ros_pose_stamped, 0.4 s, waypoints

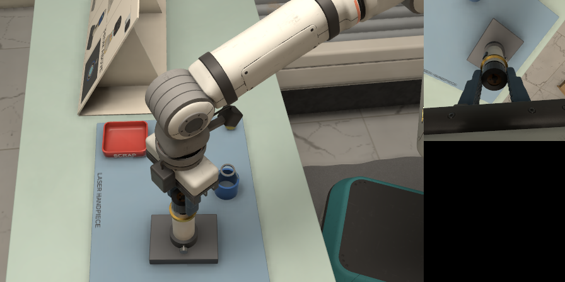R 555 509 159, 0 0 -100, -85 52 0, 35. Camera 403 920 880, 16 -59 -79, -96 -29 3
pose: {position: {x: 0.5554, y: 0.5090, z: 0.1588}, orientation: {x: -0.489, y: 0.873, z: 0.001, w: 0.001}}
gripper: {position: 0.0349}

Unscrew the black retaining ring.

pose: {position: {x: 0.5549, y: 0.5085, z: 0.1579}, orientation: {x: -0.816, y: 0.578, z: -0.003, w: 0.002}}
gripper: {position: 0.0000}
